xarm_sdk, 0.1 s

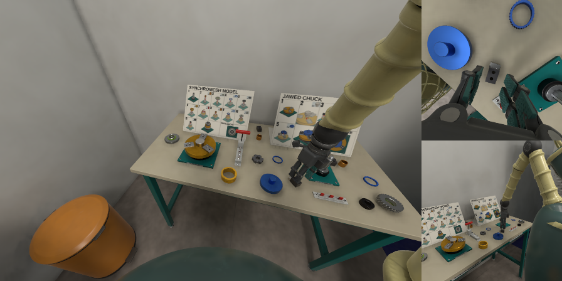R 520 -371 69, 0 0 -100, 36 -93 0, 46. Base. Camera 135 2 567, 77 3 -64, 3 -100 0
arm.set_servo_cartesian([519.8, -370.5, 68.8, -179.8, -0.1, 21.1])
arm.set_gripper_position(351)
base.move(0.0, 0.0, 0.0)

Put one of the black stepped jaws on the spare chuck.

arm.set_servo_cartesian([519.9, -369.8, 67.0, -179.7, -0.1, 20.6])
base.move(0.2, 0.0, 0.0)
